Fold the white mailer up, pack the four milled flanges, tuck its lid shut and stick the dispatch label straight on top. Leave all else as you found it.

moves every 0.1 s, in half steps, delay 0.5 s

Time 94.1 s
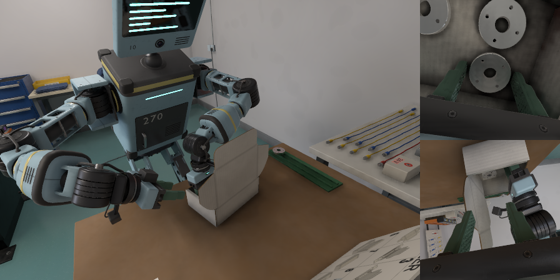C528 R468600367561557555433500574046e368565373 L487644404512598488427501432066e530565464

L501502502
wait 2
L501468502
L503430503
L516398511e523436516
L532392527500500500514e539428533
L563418553500496500500e563448559
L589460577501492502500e581470584
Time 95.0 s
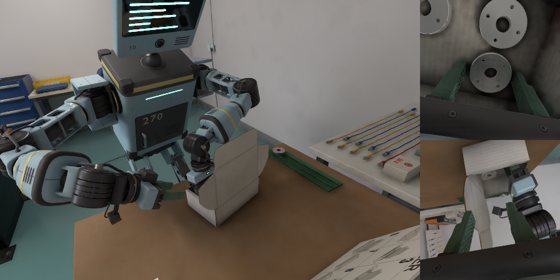C528 R468600367561557555433500574046e368565373 L487643404512598488427500432066e530565465

L604488587501492502500e583484599
L606500591502492499500e579492609
L606506591502490499500e567498612
L606506591502490499500
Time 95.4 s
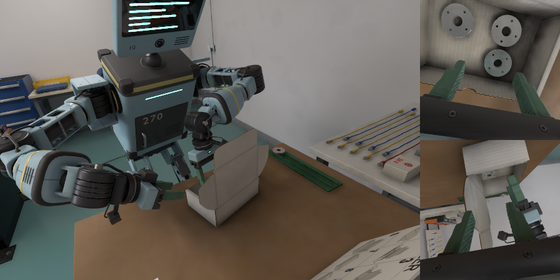C528 R468600367561557555433500574046e368565373 L492622408512598487427500432077e536553469

L604504592500492500500
L604506592502492499500
L606504591502492499500e525508627
L603504590502492499500e514506625
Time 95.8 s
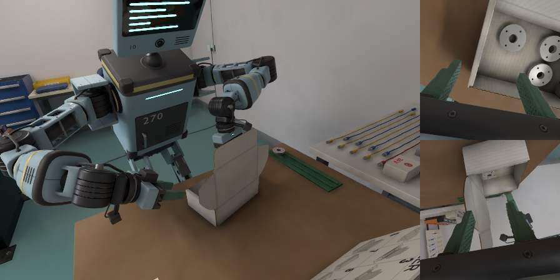C528 R468601367561557555433500574046e368565373 L514620427513598488431500427080e553549489

L601508589500490500500e504514627
L599514585500490500500e495516612
L583526575502492499500e491516587
L565530557502492499500
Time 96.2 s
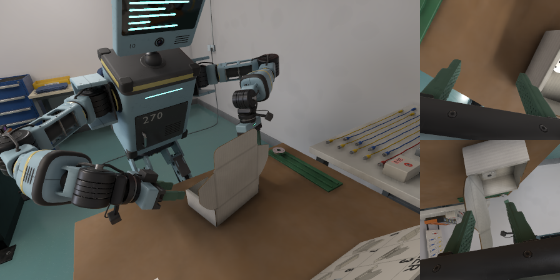C528 R468600367561557555433500574046e368565374 L536620447514598489436500423080e564551517

L546526539500492500500
L530524528500492500500
L515512513
hold
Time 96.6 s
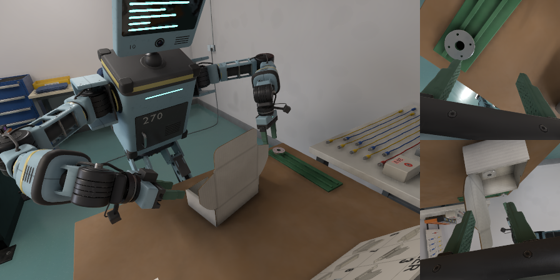C528 R468601367561557555433500574046e368565373 L558623466514598490441500419080e565553544

L500500500502498499500
hold
hold
L504528498500500500492
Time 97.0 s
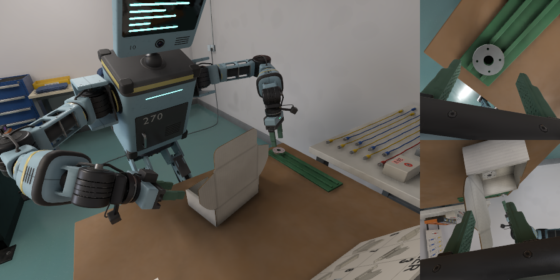C528 R468600367561557555433500574046e368565373 L567628474515598490446500416080e563557554

L507554497
L505558498
L504546498
L502526499
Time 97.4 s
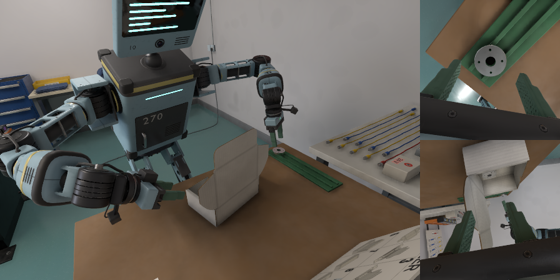C528 R468600367561557555433500574046e368565373 L567629474515598491447501415080e563557554

L500508500
hold
L500500500500500500470
L500500500
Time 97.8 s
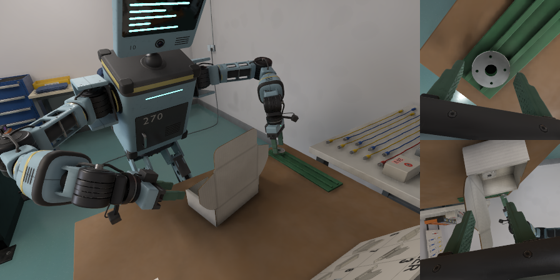C528 R468600367561557555433500574046e368565373 L568639474515599492447501415072e563559552

hold
hold
hold
hold
L497468497
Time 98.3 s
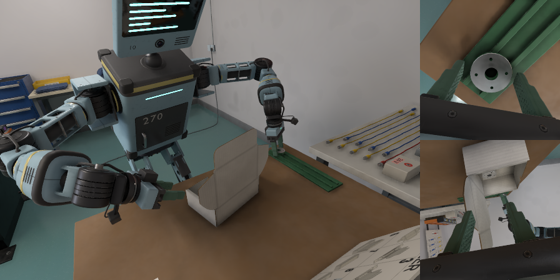C528 R468600367561557555433500574046e368565373 L568641474515599491447501415072e564560551

L486436489500502500500e500474504
L460422469498506501500
L435428448500508500500
L415450432502510499500
L405472424500512500500e508476405
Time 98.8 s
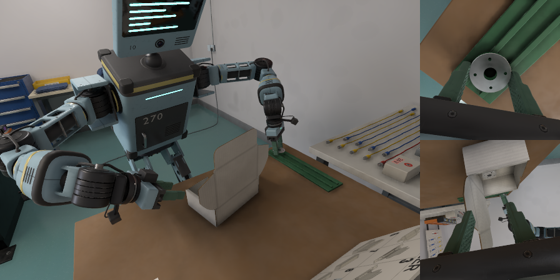C528 R468600367561557555433500574046e368565373 L568641474515599491447501415055e564560551

L402482421500512500500
L402482421500510500500
L402486421501510502500
L402486421498512501500e476486386
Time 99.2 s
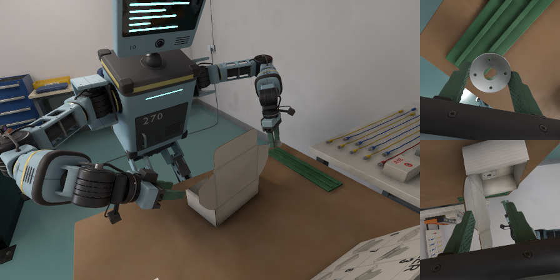C528 R468600367561557555433500574046e368565373 L562628469515598490444500417055e564555547

L402490421498512501500e468486387
L404494418498510501500e456490386
L406502417500510500500e449498389
L411516417498510501500e444508398
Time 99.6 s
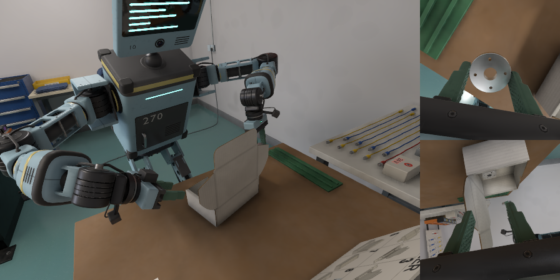C528 R468600367561557555433500574046e368565373 L539621451514598490437501422055e565551524

L429558438500508500500
L454588455
L477600477498502501500
L495590493
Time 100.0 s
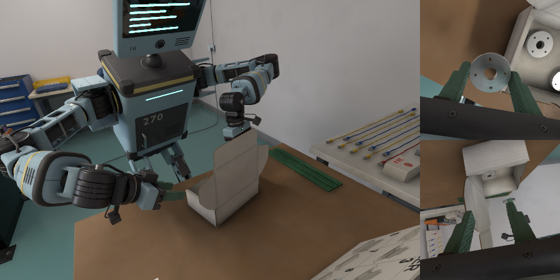C528 R468601367560557555433499574046e368565373 L518619433513599489431501428055e558549499

L503562501e496532495
L501534502500500500511
L503512501
L501506502
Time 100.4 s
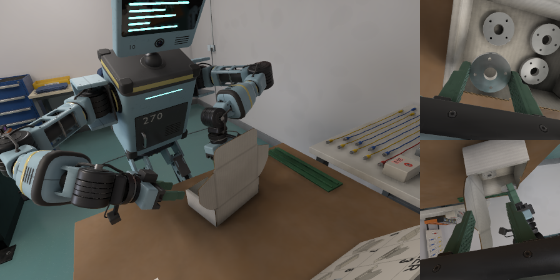C528 R468600367561557555433500574046e368565373 L503630419513599488427501431055e547555480

hold
hold
hold
R515502480 L501508502
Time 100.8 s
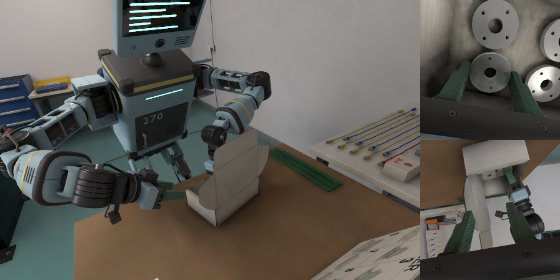C528 R468600367561557555433500574046e368565373 L502643418512598488427500432056e545563478

R534504459 L501514502
R548506441 L501518502
R558510433 L501524502
R568516452
R579524485
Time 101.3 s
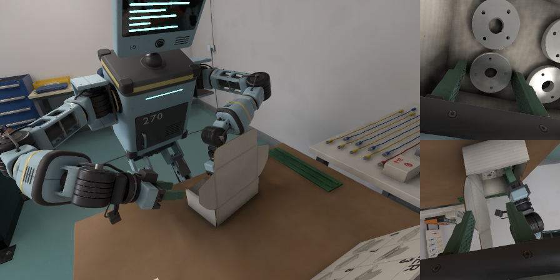C528 R468600367561557555433500574046e368565373 L502644418512598487427500432066e545563478

R571526517 L501524502
R556524537
R520516541
R487508539
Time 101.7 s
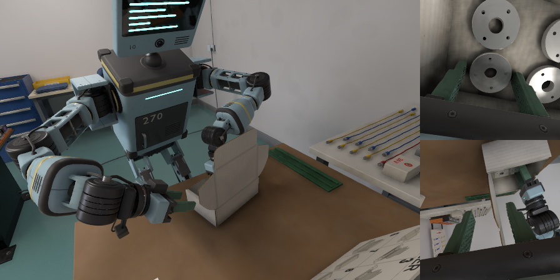C528 R476601357561557555433500574046e384566372 L502644418512598487427500432066e545564478

R471502537500500500500e439492492
R479502542
R493500544
R505500546
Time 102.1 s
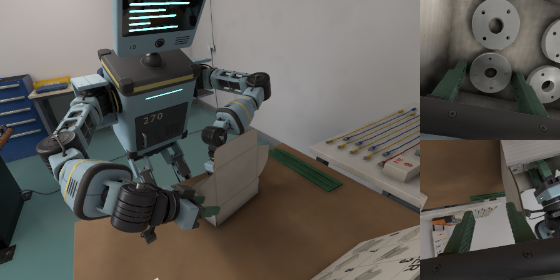C528 R491606358560557555433500574046e398569374 L502644418512598487427500432066e545564478

R516498546
R525498541
R533498536
R538500531
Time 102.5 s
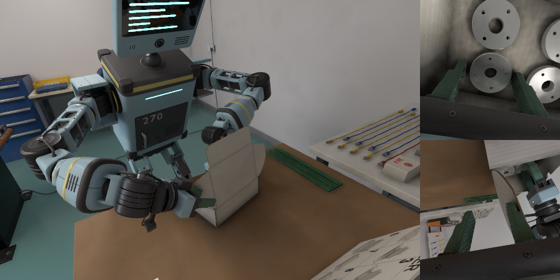C528 R488607367561558555433500574045e387569373 L502644418512598487427500432066e545564478

R539502524
R537502519500500500461
R527502508
R518500496
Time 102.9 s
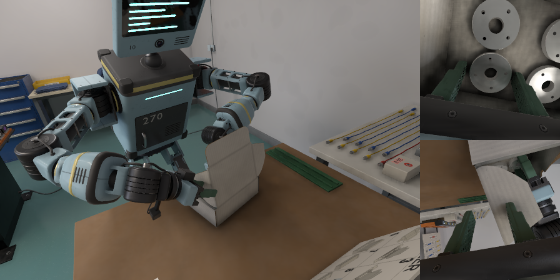C528 R489607374560558555433500574045e385569372 L502644418512598487427500432066e545564478

R509500491 L501508502
L501488502502500499480
L503456503
L507426506500502500500e509452511
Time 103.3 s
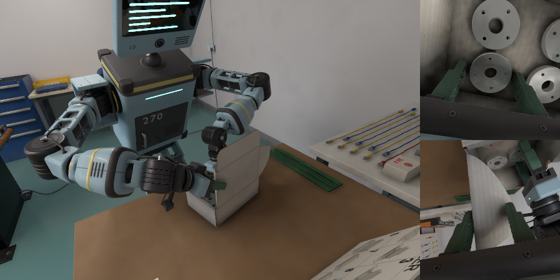C528 R497607381560558555432500574037e391569373 L502644418512598487427500432066e545564478

L516418512497510503500e525448533
L526420519494520507500e536454552
L541434528491534510500
L553446536487546515500
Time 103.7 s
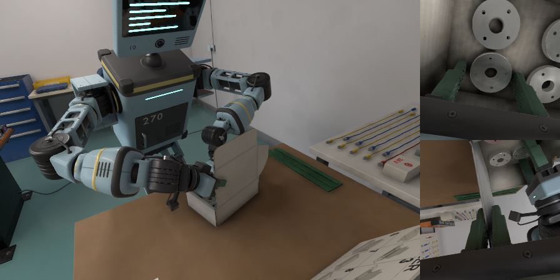C528 R499607381560557556432500573007e393569373 L502644418512599488427500432066e546563478

L563466544483552516500
L566476545480552513500
L545490533486536508500
L516496512
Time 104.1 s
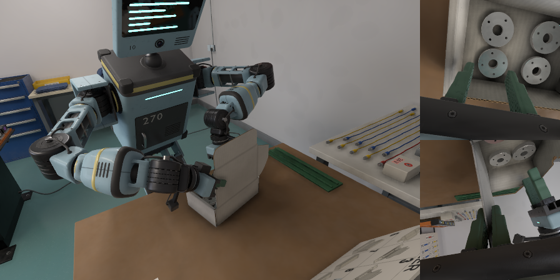C528 R499607381560557556432500573007e393569373 L505627421509598485422497437046e551554485

L502500499
L499502498500500500500
hold
L503500501500502500500
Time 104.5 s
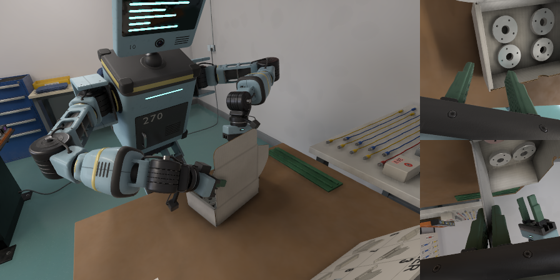C528 R499607381560557555432500574007e393569373 L518618429491596472406482471046e562554510

L524494515493518503500
L554488533481538506500e515512594
L572484538473546508500e512516611
L575478530471548508500e505524594
